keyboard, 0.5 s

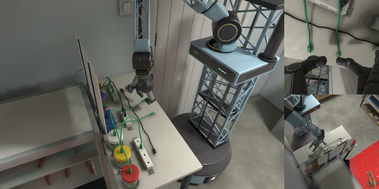R 23 766 818, 6 99 13, -63 -7 78, 25, tips 0 -25 158, 30 124 157, 0 23 160, -30 122 159. Camera 1678, 1 67 74, 100 -1 0

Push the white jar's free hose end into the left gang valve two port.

> a4 f31 w33 i2 q6 l3 x1
